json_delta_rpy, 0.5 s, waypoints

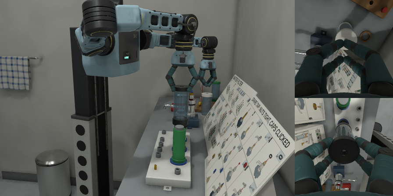R 423 -184 275, -2 0 -100, -97 -26 2, 38, tips 20 -26 130, 19 28 131, -19 28 131, -19 -27 131. L 418 324 199, 0 0 -100, 87 50 0, 0, tips 18 6 130, 19 -7 131, -19 -7 130, -19 6 130. Base. Camera 676 -1070 464, -39 89 -24, 92 40 0

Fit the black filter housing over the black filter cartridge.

{"right": {"position": {"x": -0.5, "y": -0.5, "z": -73.2}, "rotation": {"roll": 0.0, "pitch": -0.1, "yaw": 0.0}, "grip": 0.21, "thumb": {"thumb_x": -0.9, "thumb_y": 27.4, "thumb_z": -11.6}, "index": {"index_x": 2.0, "index_y": -44.0, "index_z": -24.0}, "middle": {"middle_x": 2.0, "middle_y": -44.0, "middle_z": -24.0}, "ring": {"ring_x": 2.0, "ring_y": 42.0, "ring_z": -22.0}}, "left": {"position": {"x": 0.1, "y": -0.2, "z": 0.0}, "rotation": {"roll": 0.1, "pitch": 0.0, "yaw": 0.0}, "thumb": {"thumb_x": 0.0, "thumb_y": -1.9, "thumb_z": -0.4}, "index": {"index_x": 0.0, "index_y": 3.8, "index_z": -1.3}, "middle": {"middle_x": 0.0, "middle_y": 3.5, "middle_z": -1.5}, "ring": {"ring_x": 0.0, "ring_y": -3.2, "ring_z": -1.6}}, "base": {"forward": 0.0, "left": -0.3, "turn_left": 0.0}}
